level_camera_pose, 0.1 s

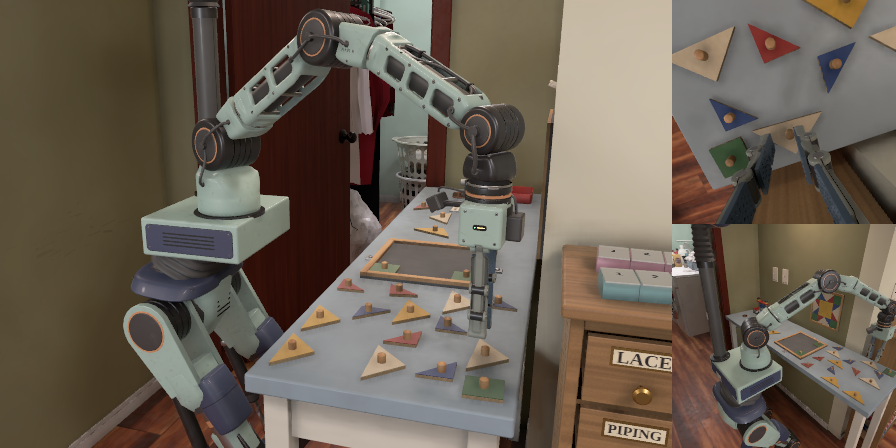R 213 396 903, 0 100 0, 40 0 92, 28. Base. Camera 461, 0 27 96, 100 0 0
R553599476500600500540500592028 B500500500

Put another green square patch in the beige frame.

R552599464500600499540500592028
